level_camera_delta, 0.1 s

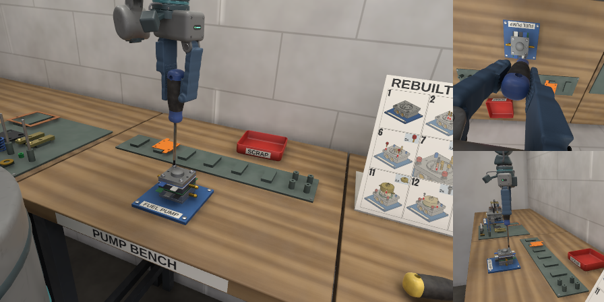R -96 157 570, -1 100 1, -82 -1 57, 31. Base. Camera 372, 3 43 90, 100 -7 0

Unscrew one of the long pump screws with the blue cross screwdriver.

R497502495500441500469 B500500500
